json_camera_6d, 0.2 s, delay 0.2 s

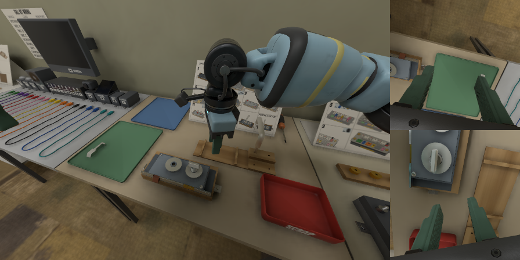R 54 39 367, 1 76 65, -8 -65 76, 35. L -312 -19 196, 0 75 66, -96 -19 22, 56. Base. Camera 418, 0 -76 -65
{"right": {"position": [0.054, 0.039, 0.367], "rotation": [-0.997, 0.056, -0.054, -0.077, -0.647, 0.759], "gripper": 0.035}, "left": {"position": [-0.312, -0.019, 0.196], "rotation": [-0.286, 0.630, -0.722, -0.958, -0.186, 0.217], "gripper": 0.056}, "base": [0.000, 0.000, 0.000]}

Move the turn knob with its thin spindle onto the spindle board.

{"right": {"position": [0.011, 0.062, 0.362], "rotation": [-0.977, -0.139, 0.164, 0.215, -0.638, 0.739], "gripper": 0.035}, "left": {"position": [-0.312, -0.019, 0.196], "rotation": [-0.286, 0.630, -0.722, -0.958, -0.186, 0.217], "gripper": 0.056}, "base": [0.000, 0.000, 0.000]}
